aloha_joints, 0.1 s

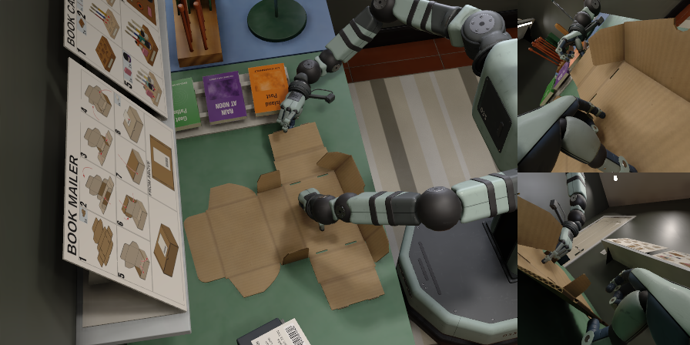R joints 72 58 64 73 -41 -36 -92, 575 -241 54, 47 61 -64, 35 54 77, 29, tips 12 11 91, 13 68 91, 5 37 63, -9 33 55. L joints 102 10 43 70 7 -29 -86, 562 -2 14, 1 -2 -100, -17 98 -2, 55, tips 13 11 103, 13 -78 106, 5 -36 63, -8 -34 56. Torso joints 634. Base. Camera 803 930 1653, -6 -55 -83, -97 21 -7
[1.774, 0.182, 0.752, 1.219, 0.128, -0.508, -1.505, 0.69, 0.013, 0.011, 0.103, 0.013, -0.078, 0.106, 0.005, -0.036, 0.063, -0.008, -0.034, 0.056, 1.250, 1.007, 1.109, 1.267, -0.719, -0.630, -1.601, 0.36, 0.012, 0.011, 0.091, 0.013, 0.068, 0.091, 0.005, 0.037, 0.063, -0.009, 0.033, 0.055, 0.634, 0.000, 0.000, 0.000]

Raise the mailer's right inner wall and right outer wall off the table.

[1.751, 0.141, 0.732, 1.183, 0.158, -0.512, -1.498, 0.72, 0.013, 0.010, 0.103, 0.012, -0.085, 0.104, 0.005, -0.036, 0.063, -0.008, -0.034, 0.056, 1.257, 1.002, 1.109, 1.260, -0.711, -0.635, -1.593, 0.35, 0.012, 0.011, 0.090, 0.013, 0.068, 0.091, 0.005, 0.037, 0.063, -0.009, 0.033, 0.056, 0.633, 0.000, 0.000, 0.001]
